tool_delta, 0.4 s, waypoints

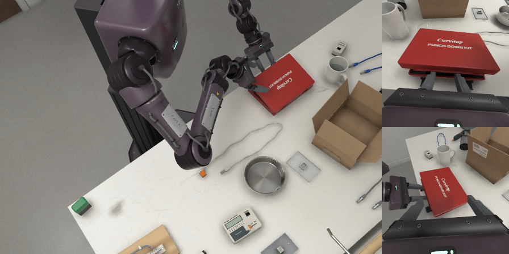R 150 1246 857, 69 69 21, 28 1 -96, 110. L 206 1355 978, 43 71 -56, -80 2 -59, 45. Base. Camera 2151, -8 88 46, 100 9 0

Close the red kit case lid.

R497541512 L475508509500500500499 B500500500
